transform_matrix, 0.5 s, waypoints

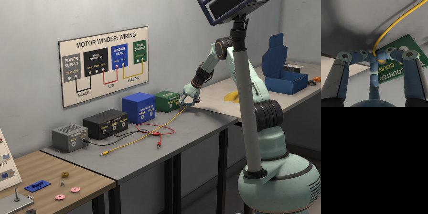R 602 -306 833, 54 4 -84, 72 50 49, 2, tips 0 -4 132, 13 6 133, -8 3 132. Base. Camera -853 1685 1616, 60 -74 -31, -78 -63 0
matrix: -0.436 0.718 0.543 0.602 0.866 0.499 0.035 -0.306 -0.246 0.486 -0.839 0.833; gripper: 0.002; thumb: 0.000 -0.004 0.132; index: 0.013 0.006 0.133; middle: -0.008 0.003 0.132
base: 0.000 0.000 0.000

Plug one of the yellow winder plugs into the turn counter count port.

matrix: -0.432 0.715 0.550 0.615 0.867 0.497 0.035 -0.305 -0.248 0.492 -0.835 0.834; gripper: 0.000; thumb: 0.000 0.006 0.125; index: -0.002 -0.001 0.123; middle: 0.004 -0.002 0.123
